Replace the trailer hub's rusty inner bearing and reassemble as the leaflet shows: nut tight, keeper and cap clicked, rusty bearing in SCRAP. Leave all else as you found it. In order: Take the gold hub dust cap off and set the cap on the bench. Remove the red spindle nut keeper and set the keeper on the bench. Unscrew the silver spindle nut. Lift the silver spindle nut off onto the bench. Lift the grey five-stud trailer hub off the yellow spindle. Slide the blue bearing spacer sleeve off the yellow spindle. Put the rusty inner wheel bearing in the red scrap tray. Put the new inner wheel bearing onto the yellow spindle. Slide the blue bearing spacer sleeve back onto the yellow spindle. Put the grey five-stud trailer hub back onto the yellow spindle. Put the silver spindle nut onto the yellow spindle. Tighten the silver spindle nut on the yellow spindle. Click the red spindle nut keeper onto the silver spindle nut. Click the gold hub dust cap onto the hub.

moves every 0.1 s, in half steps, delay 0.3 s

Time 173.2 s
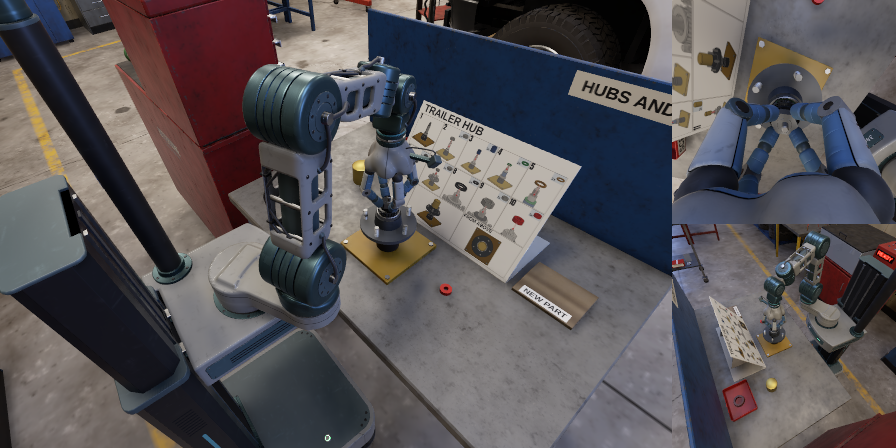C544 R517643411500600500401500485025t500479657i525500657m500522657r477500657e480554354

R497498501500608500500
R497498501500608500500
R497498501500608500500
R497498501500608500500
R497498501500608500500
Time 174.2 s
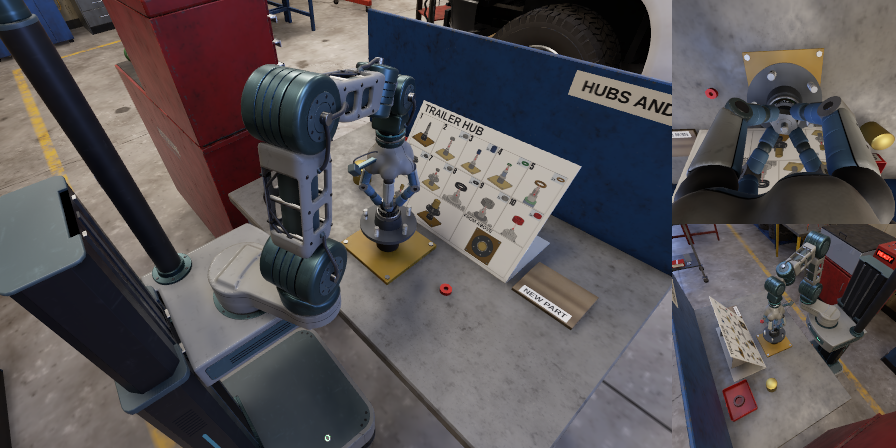C544 R517643411501600500524500597025t500479657i525500657m500523657r477500657e479554354

R499498502500610500500
R499498502500608500500
R499498502500608500500e502504497
R499498502502608501500
R499498502503608499500
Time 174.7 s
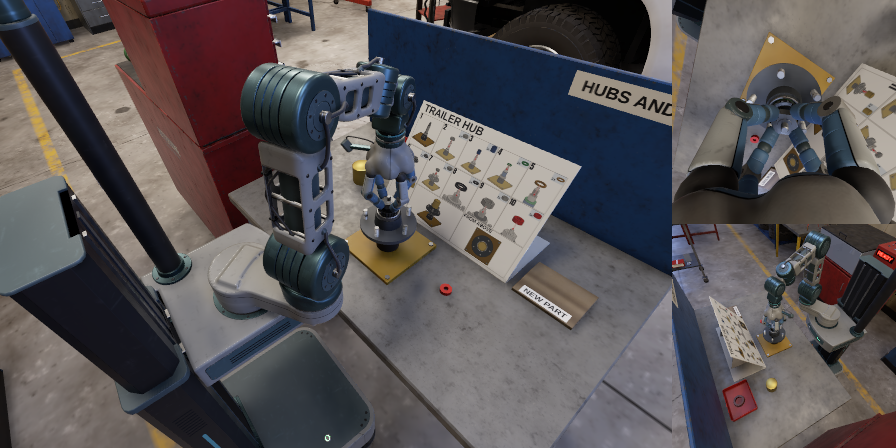C544 R517643411500600500594500533025t500479657i525500657m500523657r477500657e479554354

R499498502500610500500
R499498502500610500500
R500498500502610501500
R500498500502602501500
R500498500500566500500
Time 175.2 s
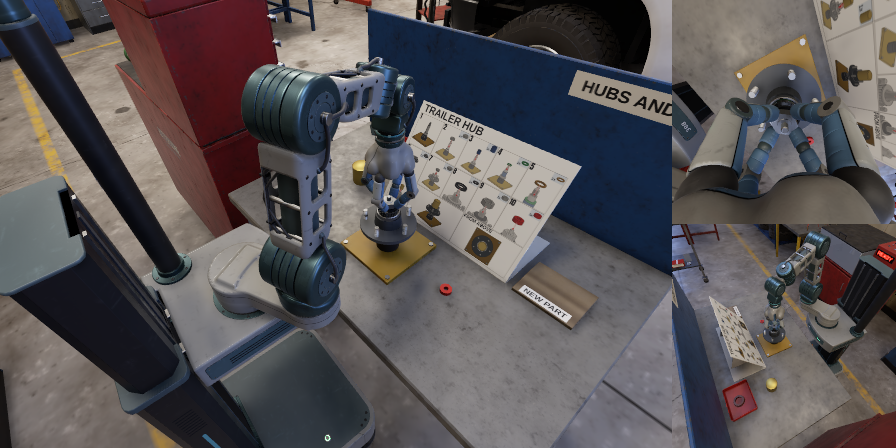C544 R516644411500600500580500440025t500479657i525500657m500523657r477500657e479554354

hold
R500498500500506500500t500531480i453500465m500455464
hold
hold
hold
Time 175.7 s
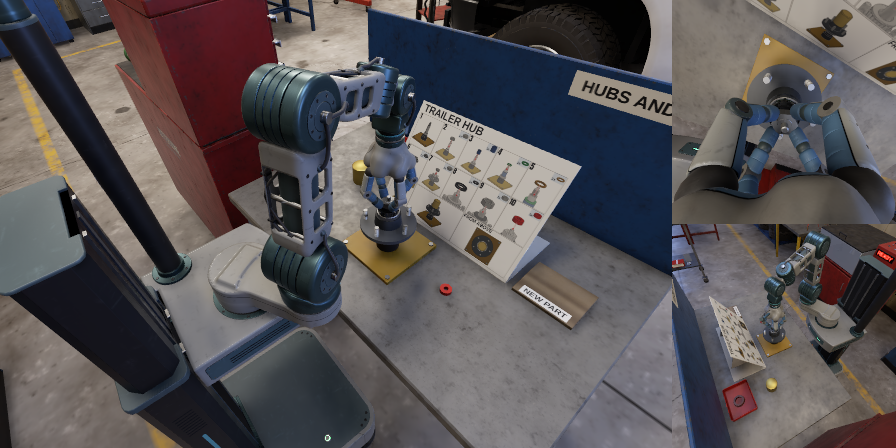C544 R516644411500600500535500406025t500479657i524500657m500523657r477500657e479554354

hold
hold
R500496500
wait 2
Rt500517491i473500486m500474485r526500485
Rt500499500i501500500m500499500r501500500
Rt500498500i502500500m500502500r498500500
R500498500t500496500i504500500m500504500r496500500
Rt500491499i508500499m500508499r492500499
Rt500490500i508500499m500509499r492500499
Rt500494501i504500500m500505500r495500500
hold
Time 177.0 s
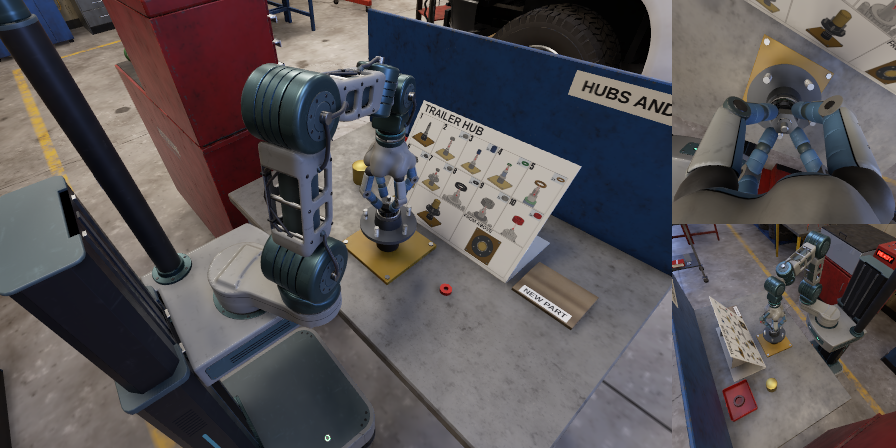C544 R516643411500600500534500406032t500475657i528500658m500526658r474500658e479554354

R500488500500496500500
R500466500500490500500i499500500
R502450497500482500500
R507446490500478500500
R517456478500474500500
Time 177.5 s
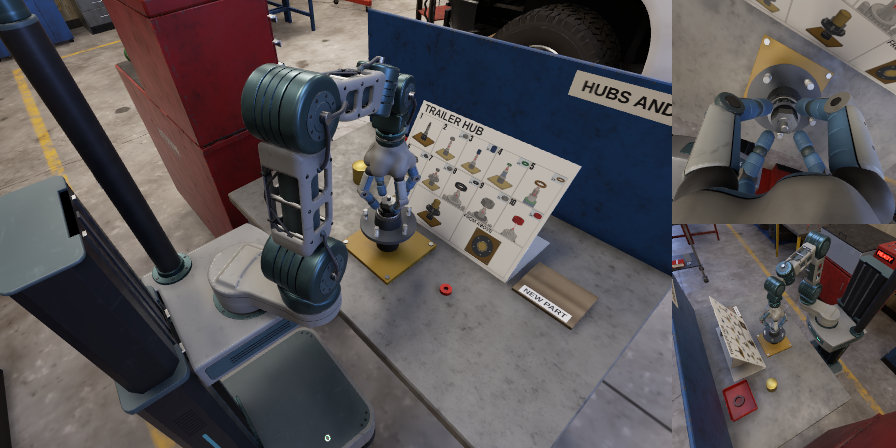C544 R516642411500600500535500406047t500467658i534500657m500533657r467500658e479554354

R530476463500474500500
R546490447500472500500
R559498431500468500500
R564502423500466500500
R564506420498464499500
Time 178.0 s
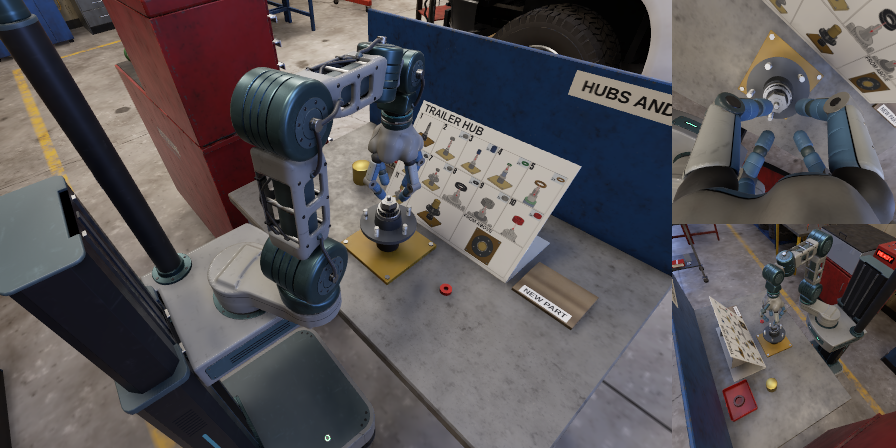C544 R520631407500600500553500415047t500467658i533500657m500533657r467500658e477553350

R561512425498464499500
R554520435498464499500e519508486
R547534445498462499500
R537546453500462500500
R532558464501464498500
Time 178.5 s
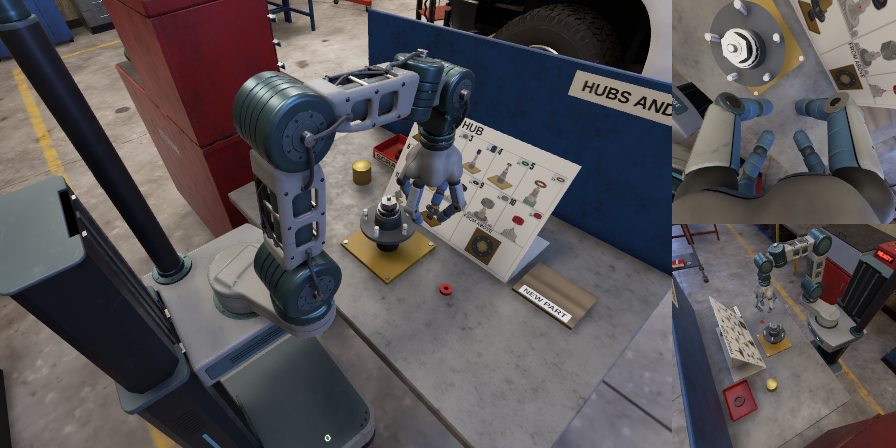C544 R536632387500600501576501435047t500467658i533500657m500533657r467500658e478554346

R524570472499464497500
R516582480499462497500
R508592491500462500500
R503598495500464500500
R501598498500466500500
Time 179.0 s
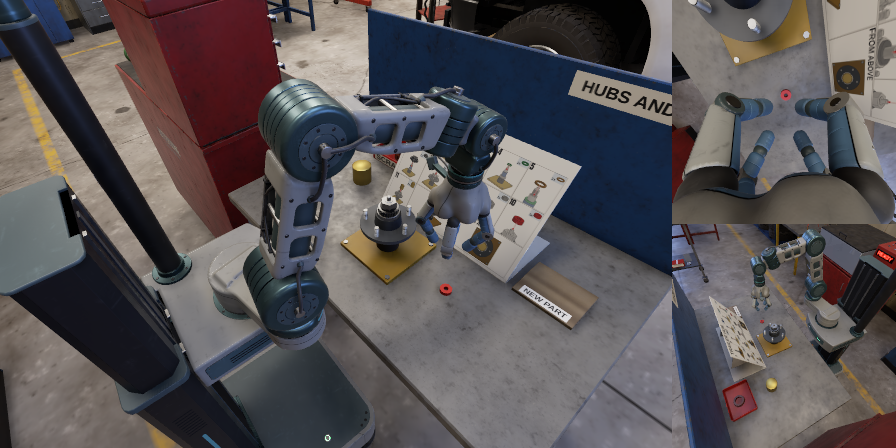C544 R546645376500600500593500464047t500467658i533500657m500533657r467500658e485556345

R499586502501470498500
R499566502501476498500
R497540501499486497500
R498518499
R500504500500498500500
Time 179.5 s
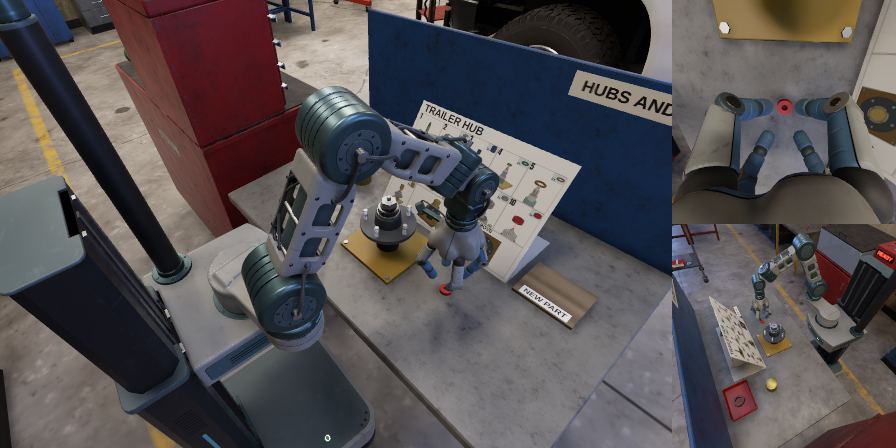C544 R547670374499600500600501495047t500467658i533500657m500533657r467500658e495561349

hold
hold
hold
hold
hold
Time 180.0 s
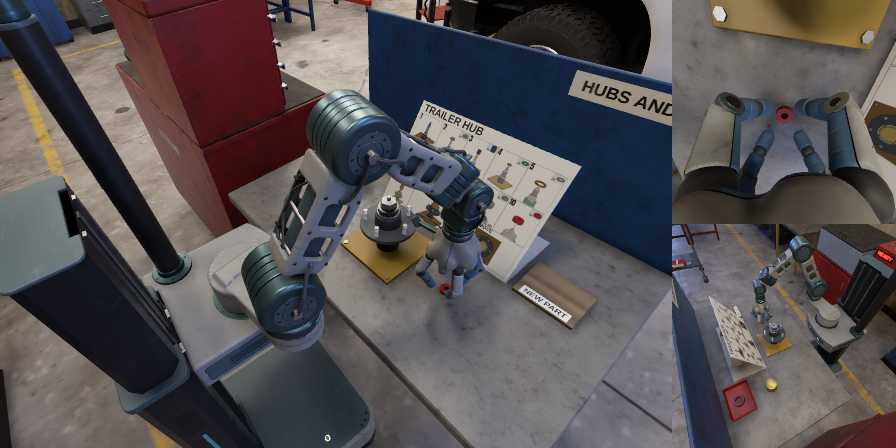C544 R547675374500600500600500502047t500467658i533500657m500533657r467500658e498563350

R501500503
hold
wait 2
R501514498t500501500
R501526498
R501530498
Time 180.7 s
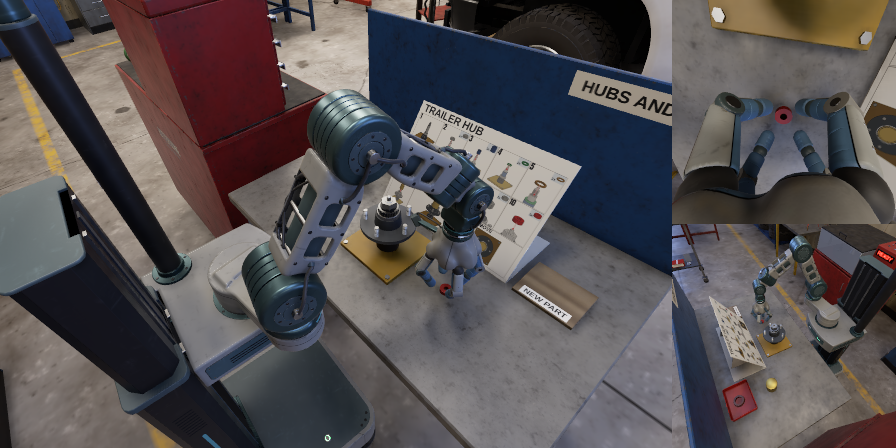C544 R547675375500600500600500502047t500467658i533500657m500533657r467500658e498563350

R501524498
R501514498
hold
hold
Rt500513500i488500500m500489500r512500500
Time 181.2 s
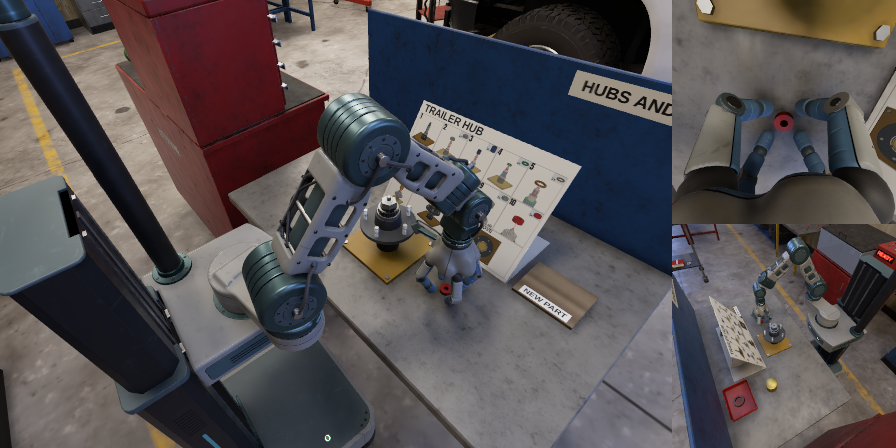C544 R547681374500600500600500502046t500468658i533500657m500533657r467500658e501565352

hold
Rt500513500i488500500m500488500r513500500
Ri495500500m500490500r506500500
Rt500501500i495500500m500500499r501500500
Rt500504497i495500497m500495497r505500497
Rt500507496i492500496m500491495r510500495
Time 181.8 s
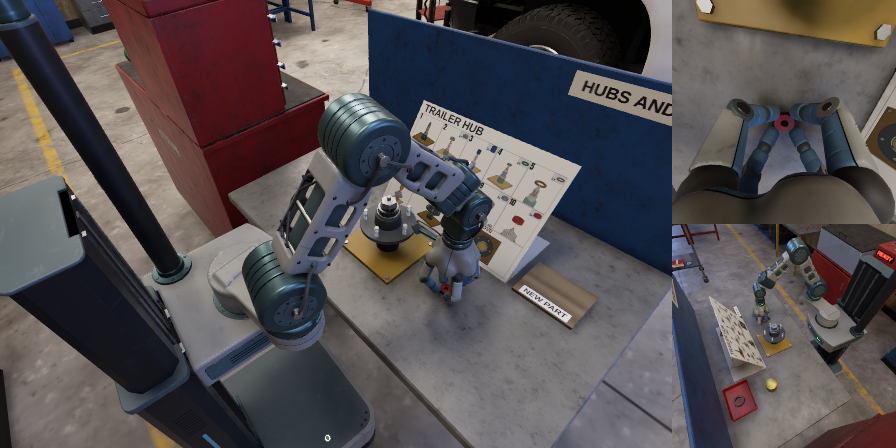C544 R547681374500600500600500502025t500480658i522500658m500523658r477500658e501565352

R500504500
hold
Rr508500497
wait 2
R500484500
R500460500
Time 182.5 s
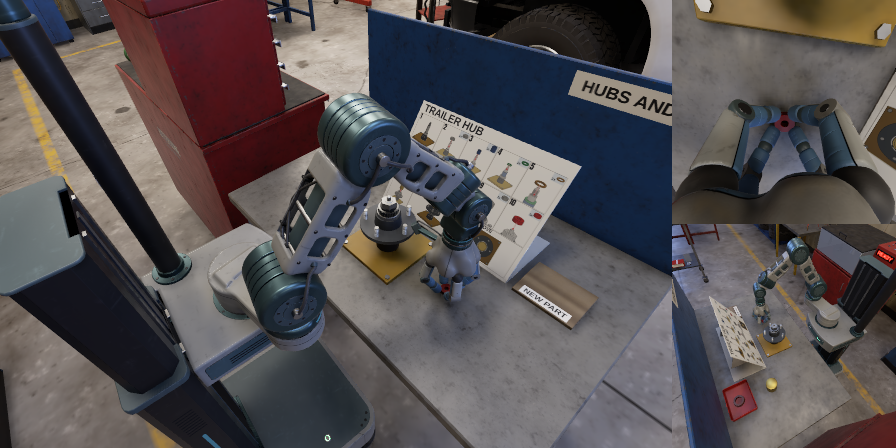C544 R547681374500600500600500502023t500481657i521500657m500523657r479500657e501565352

R500432500
R500412500
R500402500e454476476
R499398502e455482477
R495396504
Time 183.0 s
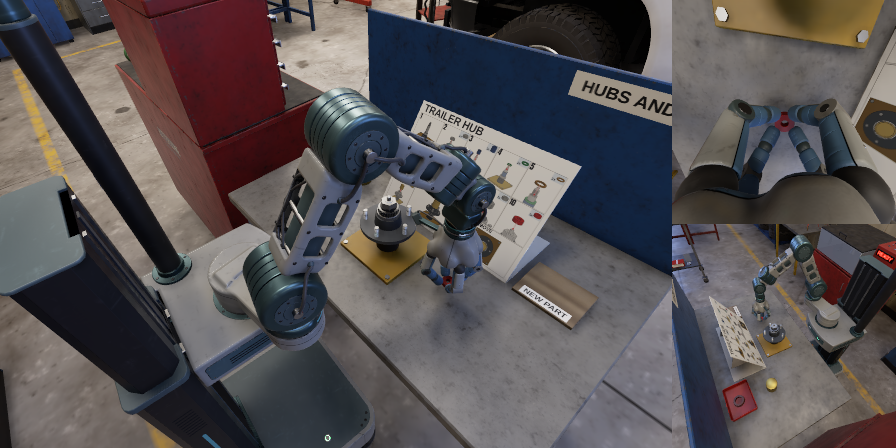C544 R547671374500600500600500502023t500481657i521500657m500523657r478500658e497562350

R489398512
R478406529
R465416544
R451436558
R441456569
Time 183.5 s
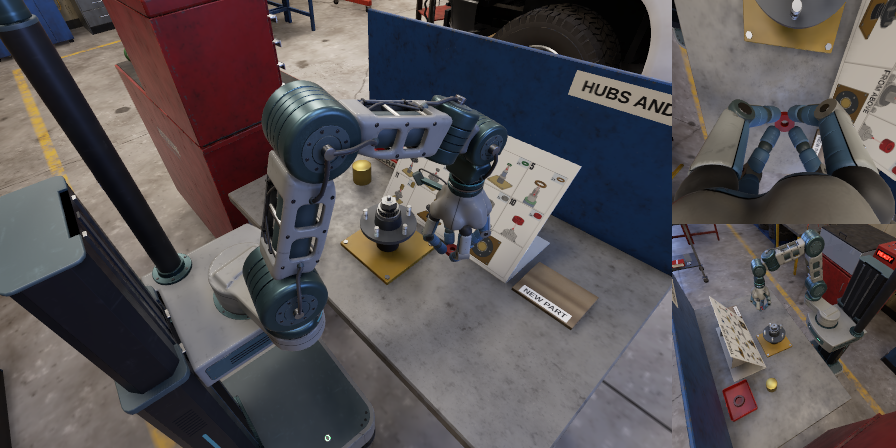C544 R546644376500600501600500502023t500481657i521500657m500523657r478500658e485557345

R436476577
R434490579
R434498579
R437500575
R445500567
